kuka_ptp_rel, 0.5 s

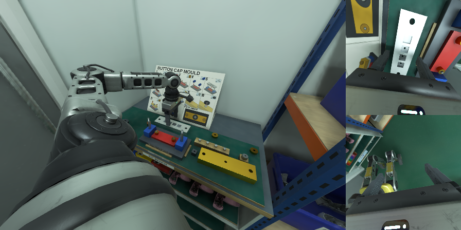R joints 150 89 -106 143 -52 114 -118, 200 -299 1053, 0 0 -100, 0 -100 0, 110. L joints 55 94 -62 103 90 -83 -50, 340 490 880, 0 0 -100, -87 -50 0, 72. Torso joints 361. Base. Head 58 35. Camera 86 75 1251, 43 69 -58, 85 -53 0

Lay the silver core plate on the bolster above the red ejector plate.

R: PTP_REL {A1 0.01, A2 0.07, A3 0.00, A4 0.02, A5 -0.01, A6 0.03, A7 -0.02}
L: PTP_REL {A1 -2.70, A2 -0.92, A3 -2.41, A4 -0.56, A5 -1.49, A6 4.92, A7 0.37}
